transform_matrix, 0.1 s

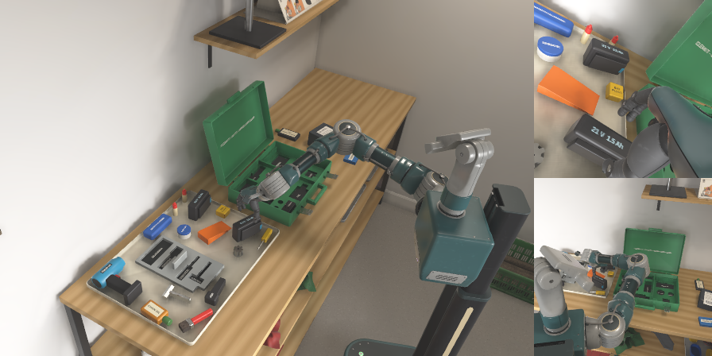R 655 -158 114, 1 0 -100, 73 -68 1, 62, tips 15 8 124, 24 85 126, 7 85 125, -10 40 65, -21 39 59. Base. Camera 491 1090 1284, 7 -78 -62, -99 -14 7
matrix: 0.679 0.734 0.010 0.655 0.734 -0.679 0.000 -0.158 0.007 0.007 -1.000 0.114; gripper: 0.062; thumb: 0.015 0.008 0.124; index: 0.024 0.085 0.126; middle: 0.007 0.085 0.125; ring: -0.010 0.040 0.065; little: -0.021 0.039 0.059
base: 0.000 0.000 0.000

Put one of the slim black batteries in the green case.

matrix: 0.678 0.735 0.009 0.655 0.735 -0.678 0.000 -0.158 0.006 0.007 -1.000 0.095; middle: 0.006 0.085 0.125; ring: -0.010 0.040 0.066; little: -0.021 0.040 0.059
